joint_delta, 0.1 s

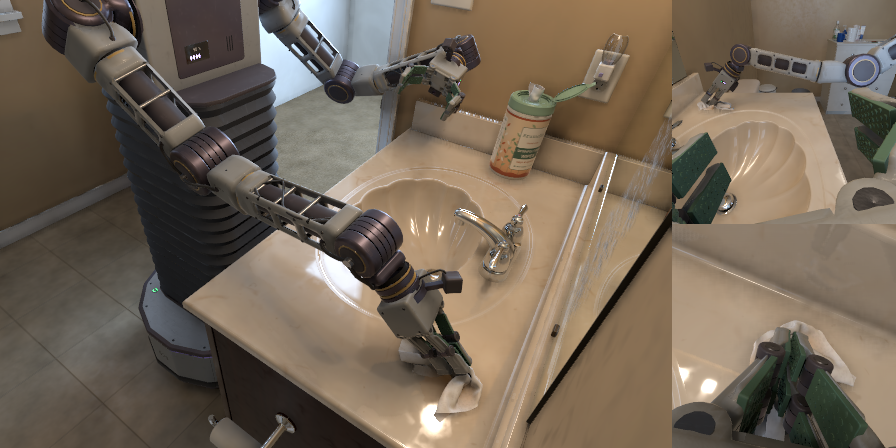R joints 50 -5 15 52 -2 -59 162, 884 -273 900, 68 8 -73, 11 -99 0, 2. L joints 28 30 -3 93 -71 91 -45, 583 191 1095, 0 -98 -21, -96 -6 28, 112. Torso joints 364. Camera 923 -693 1454, -41 66 -62, 83 56 5

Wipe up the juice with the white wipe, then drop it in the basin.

R451497498582512465491503 L501500499499499500500500
